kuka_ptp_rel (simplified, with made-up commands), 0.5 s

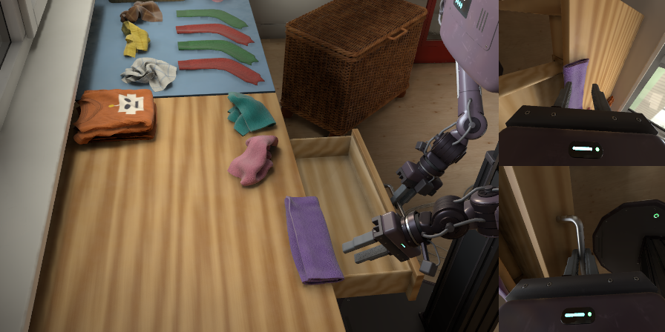R joints -30 28 -67 73 46 -15 -44, 82 -167 680, 50 1 -87, -87 0 -50, 12. L joints -29 37 -49 106 33 -15 -60, 304 122 841, 74 -21 -63, 65 0 76, 38. Torso joints 887. Base. Camera 645 842 1717, -12 -75 -65, -99 13 3

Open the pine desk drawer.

R: PTP_REL {A1 -1.02, A2 -0.44, A3 -0.37, A4 -1.04, A5 1.06, A6 1.19, A7 0.25}
R: GRIP(0.3)
